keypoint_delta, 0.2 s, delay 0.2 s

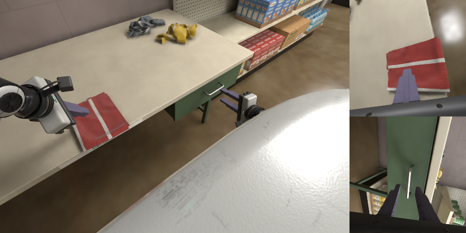R 229 565 567, -43 31 85, -14 -95 28, 40. L -289 414 341, 3 83 55, 56 44 -70, 0. Base. Head -38 52. Camera 1318, 0 79 62, 100 0 0

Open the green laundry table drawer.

R499501504499499500499499500 L500500500503502498498498504
